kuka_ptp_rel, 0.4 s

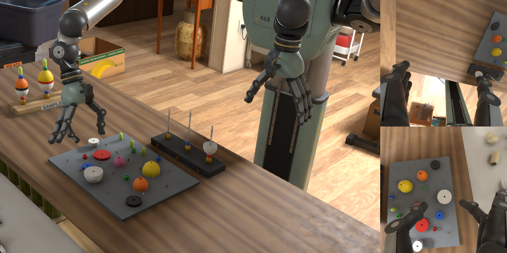R joints 91 38 -111 55 -55 37 129, 689 -283 159, 11 48 -87, 98 -22 0, 62, tips 0 -41 145, 23 100 131, 0 39 147, -23 101 131. L joints 132 31 -125 104 -71 31 -112, 527 189 346, 0 0 -100, 0 -100 0, 126, tips 0 76 145, 23 -74 147, 0 -74 147, -23 -74 147. Torso joints 798. Base. Camera 1559 603 844, -75 -47 -46, -57 82 8

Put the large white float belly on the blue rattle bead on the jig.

R: PTP_REL {A1 -5.57, A2 -3.91, A3 -1.82, A4 -4.28, A5 6.75, A6 0.05, A7 1.72}
R: GRIP(63.0)
L: PTP_REL {A1 -0.02, A2 0.09, A3 0.03, A4 0.21, A5 0.06, A6 -0.14, A7 0.15}
SET_torso({t1 1.0})
